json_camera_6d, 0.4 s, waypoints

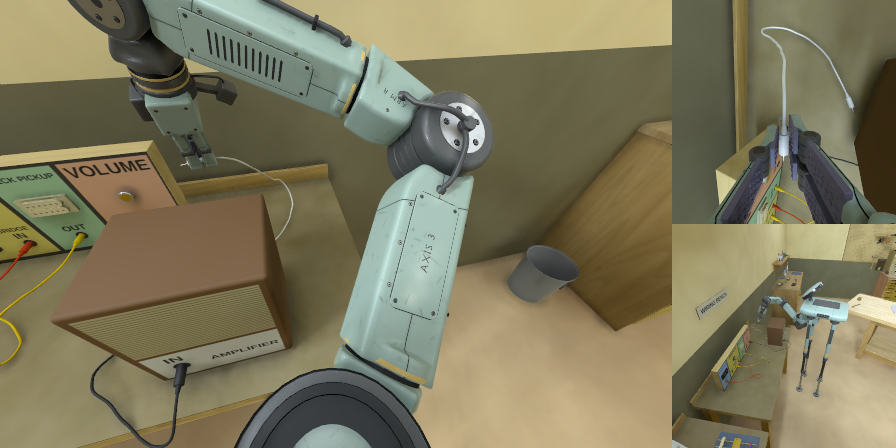R -250 -127 449, -18 41 89, 33 88 -34, 11. Base. Head -2 45. Camera 480, 0 -71 -70
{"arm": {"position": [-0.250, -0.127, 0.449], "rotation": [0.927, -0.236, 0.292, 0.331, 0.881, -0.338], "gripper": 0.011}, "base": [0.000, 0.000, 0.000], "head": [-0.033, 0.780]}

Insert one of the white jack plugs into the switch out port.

{"arm": {"position": [-0.171, -0.176, 0.409], "rotation": [0.981, 0.006, 0.194, 0.030, 0.983, -0.183], "gripper": 0.000}, "base": [0.000, 0.000, 0.000], "head": [-0.032, 0.779]}
